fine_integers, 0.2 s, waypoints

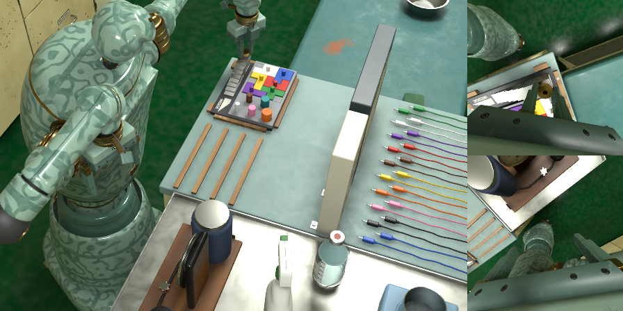R 294 -300 267, 0 0 -100, -37 -93 0, 110. L 344 415 70, 0 0 -100, 56 83 0, 26. Base. Camera 829 -1051 1359, -22 62 -75, 93 35 2
29437,-29953,26695,-30830,5976,58,11000,34356,41504,6966,-9204,-30031,-10,2610,0,0,0

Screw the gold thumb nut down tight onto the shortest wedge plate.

29542,-29883,26651,-30863,5919,45,11000,34519,41459,6730,-15845,-27120,-8,0,-29,40,0
